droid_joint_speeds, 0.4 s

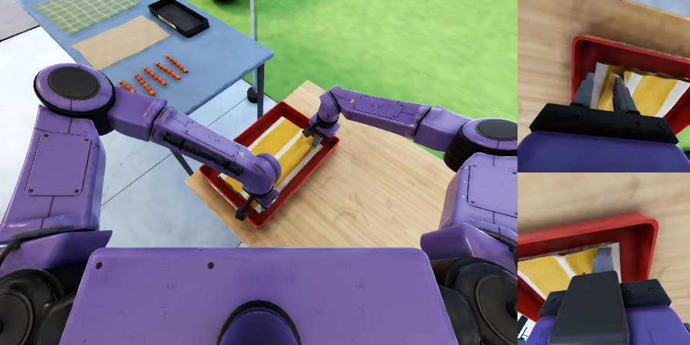R joints 87 41 70 84 67 81 -118, 551 -227 26, 0 0 -100, -67 -74 1, 0. L joints 101 13 62 122 -73 -74 84, 298 -3 62, 0 0 -100, 68 74 0, 36. Torso joints 767. Base. Head 0 64. Camera 111 0 662, 44 0 -90, 0 -100 0

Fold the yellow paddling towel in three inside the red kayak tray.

[0.00, 0.00, 0.00, 0.00, 0.00, 0.00, 0.00, 1.00, -0.01, -0.01, -0.01, -0.03, -0.01, 0.01, -0.02, 0.62, 0.000, 0.000, 0.000, 0.000, 0.00, 0.00]
